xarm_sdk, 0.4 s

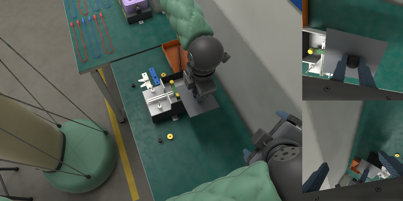R 898 -268 329, 22 56 -80, -61 -56 -56, 110. L 782 -72 203, 0 0 -100, 28 -96 0, 25. Base. Camera 666 -416 836, -6 47 -88, 99 -6 -10
right.set_servo_cartesian([898.0, -268.4, 329.3, -145.2, 12.7, -38.7])
right.set_gripper_position(850)
left.set_servo_cartesian([782.2, -71.6, 203.4, -179.9, -0.2, 16.0])
left.set_gripper_position(190)
base.move(0.0, 0.0, 0.0)

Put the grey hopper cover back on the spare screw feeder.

right.set_servo_cartesian([897.9, -268.2, 329.4, -145.2, 12.7, -38.7])
left.set_servo_cartesian([736.3, 3.3, 179.5, -179.9, -0.1, 15.9])
left.set_gripper_position(0)
